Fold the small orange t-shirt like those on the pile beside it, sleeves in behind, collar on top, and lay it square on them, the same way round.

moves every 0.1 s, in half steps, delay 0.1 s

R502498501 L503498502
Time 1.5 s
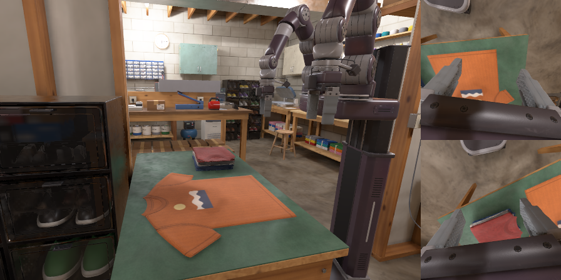C513 R564531514500600500497500400094e600419538 L576522410500600500496500400094e610413443

B502501503
B508503512
B515506525
L496500499 B523509537
R496502499 B530512548
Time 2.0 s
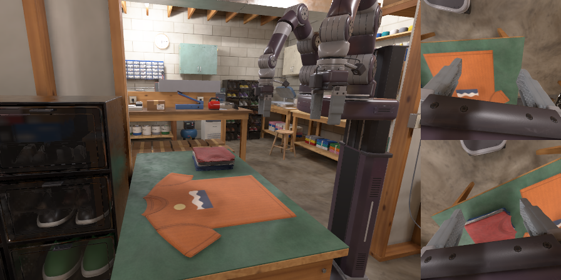C513 R561531508500600500502500400094e596419535 L578521405499600500501500400094e609413440

B536515558
B540518566
B544520571
B546521575
B546521576
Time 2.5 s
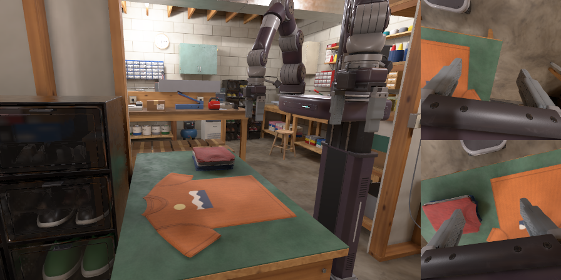C513 R543531477500600500525500403094e573419513 L585522381500600500525500403094e607413424

B546521577
B545520574
B542518568
B538517562
B532514554
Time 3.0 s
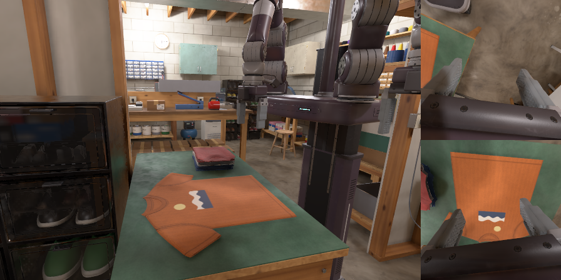C513 R534531437500600500551500414094e553419480 L600522355500600500550500414094e610413403

B526511543
B520508532
B513505521
hold
hold
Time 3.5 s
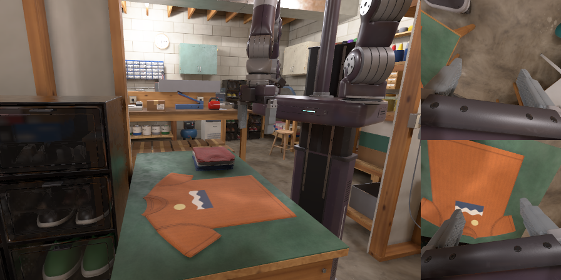C513 R534531418500600500561500421094e546419460 L610522346500600500561500421094e615413393

hold
hold
hold
hold
hold
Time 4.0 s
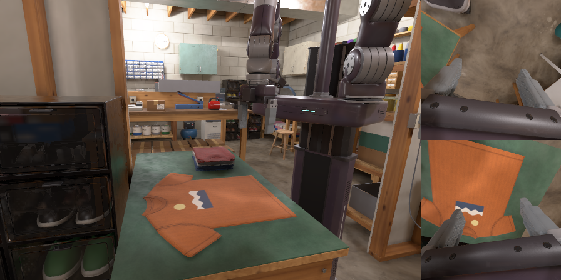C513 R534531418500600500561500421094e546419460 L610522346500600500561500421094e615413393

hold
hold
hold
E498500
E482502
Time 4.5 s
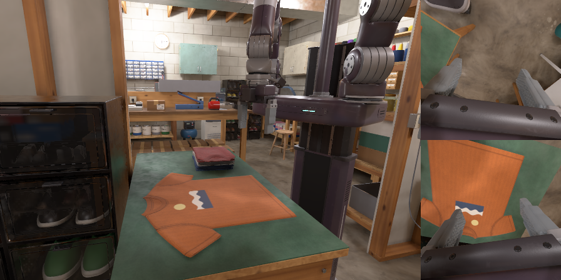C513 R534531418500600500561500421094e546419460 L610522346500600500561500421094e614413393

E453506
E419510
E392514
E382515
E389514
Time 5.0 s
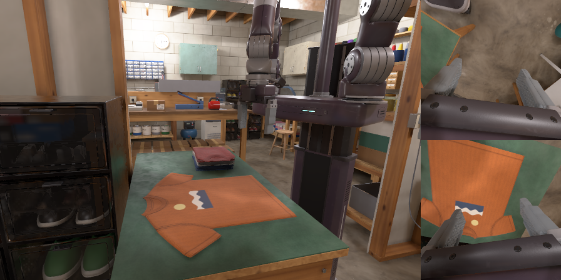C513 R534531418500600500561500421094e546419460 L610522346500600500561500421094e614413393

E415511
E450506
hold
hold
hold
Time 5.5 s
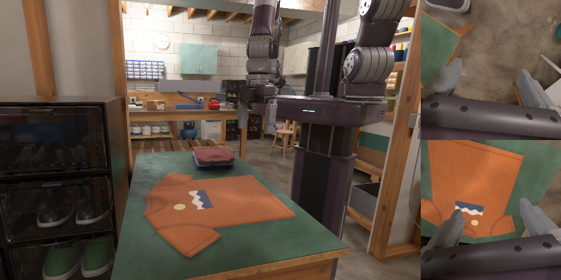C513 R534531418500600500561500421094e546419460 L610522346500600500561500421094e614413393

hold
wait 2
R489502498499502502460 L489504517500502500460
R475508494499504502460 L478512531500504500460
R464512489499506502463 L470518540500506500476
R461514487498508503500 L466520545500508500500
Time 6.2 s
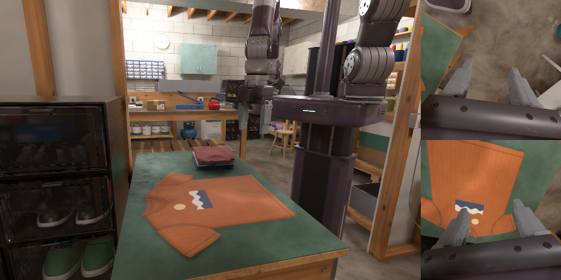C513 R532532417499600500560500420058e545420459 L608523349500600500560500420054e613413394

R458516485498508503500 L462524552500508500500
R456518484498508503500 L462526556500508500500
R450522482497510505500 L458530561500510500500
R447524483497510508500 L455532564501510503500
R445526482498510506500 L452536564501510503500
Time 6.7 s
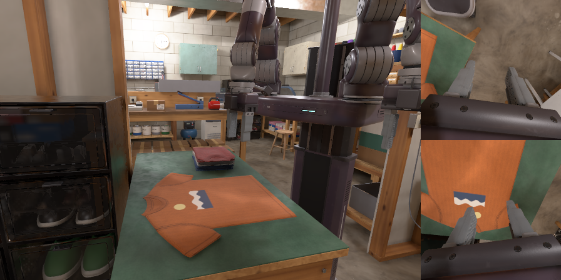C513 R519537412497600499553500415052e538426454 L598531362501600500553499415053e608413397

R444526481497510505500 L452538564500510500500
R441530481496512507500 L452540567500512500500
R443532482496512507500 L452540567502512501500
R444534481496512507500 L454542565501512503500
R444536481497512508500 L454544565501512503500
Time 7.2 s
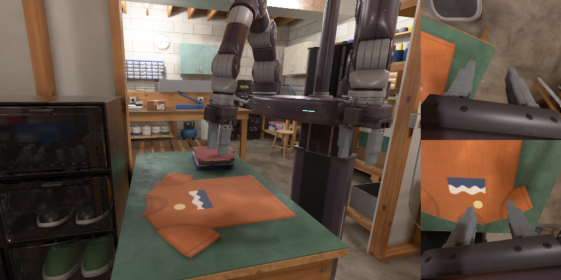C513 R504546407492600497544501410052e530435448 L585542379501600500544499410053e596418397

R444536483497512508500 L455546564502512501500
R444536483496512507500 L456546562502512501500
R447538483497512505500 L458546559500512500500
R450538485497510505500e483530494 L460544555500510500500e446544532
R452538486497508505500e487520494 L462542549499508502500e464544541
